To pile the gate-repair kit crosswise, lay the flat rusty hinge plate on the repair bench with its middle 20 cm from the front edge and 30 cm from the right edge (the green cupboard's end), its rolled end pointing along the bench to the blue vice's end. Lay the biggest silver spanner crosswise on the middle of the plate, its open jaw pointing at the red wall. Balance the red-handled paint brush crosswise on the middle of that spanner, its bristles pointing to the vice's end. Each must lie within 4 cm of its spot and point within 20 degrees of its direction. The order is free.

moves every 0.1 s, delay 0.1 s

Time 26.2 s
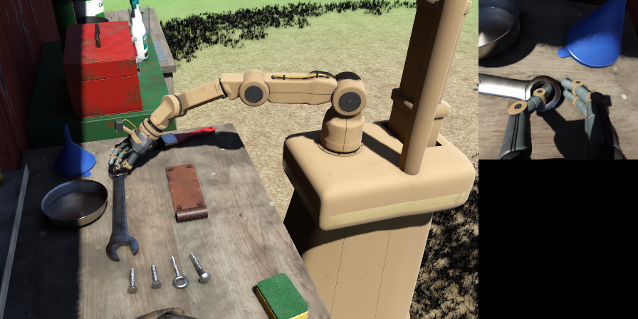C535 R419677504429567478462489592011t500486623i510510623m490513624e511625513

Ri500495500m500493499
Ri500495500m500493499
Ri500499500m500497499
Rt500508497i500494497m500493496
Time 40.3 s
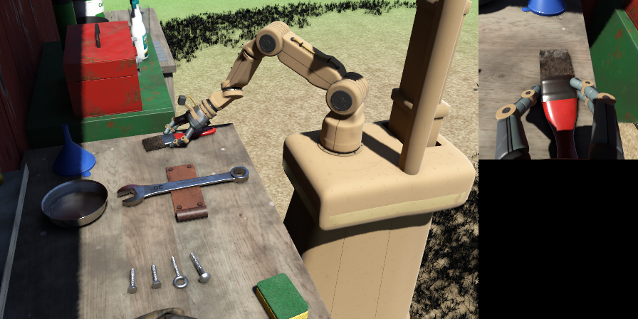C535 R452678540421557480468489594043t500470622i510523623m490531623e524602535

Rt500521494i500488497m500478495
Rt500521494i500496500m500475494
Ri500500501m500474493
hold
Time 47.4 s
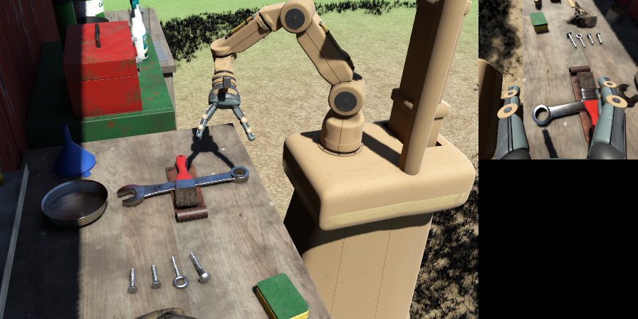C535 R493643488502561421401490490106t500436623i510562623m490562624e535581519

R499500501
hold
hold
hold
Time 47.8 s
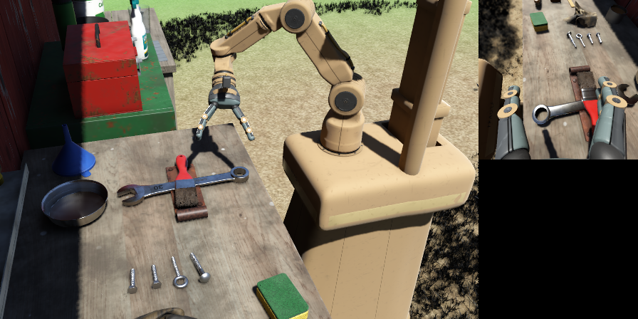C535 R493643488502561421401490490106t500436623i510562623m490562624e535581519

hold
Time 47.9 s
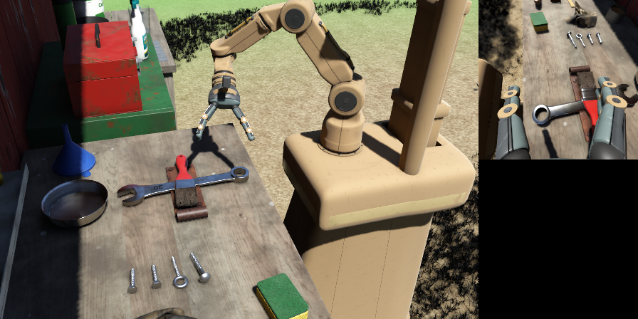C535 R493643488502561421401490490106t500436623i510562623m490562624e535581519

R499500501
done
